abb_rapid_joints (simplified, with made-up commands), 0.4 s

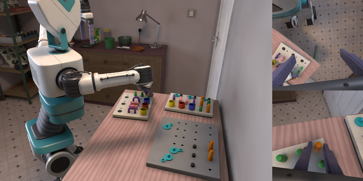R joints 94 23 -111 90 -118 49 62, 615 -40 847, 53 21 -82, 36 -93 0, 31. L joints 159 42 -114 101 143 -107 56, 309 208 1214, 0 0 -100, 0 100 0, 128. Torso joints 320. Camera -212 -1112 1555, 50 74 -45, 83 -56 0
T_ROB_R: MoveAbsJ [94.0,22.6,-111.1,89.8,-118.4,48.9,61.9], v10, fine, tool0;
T_ROB_R: g_MoveTo 30.9;
T_ROB_L: MoveAbsJ [159.5,42.4,-113.6,101.1,143.1,-107.2,56.3], v10, fine, tool0;
T_ROB_L: g_MoveTo 128.0;
Set_torso [320.4];

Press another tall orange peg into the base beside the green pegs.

T_ROB_R: MoveAbsJ [97.8,24.8,-108.9,92.2,-113.8,51.9,58.8], v150, fine, tool0;
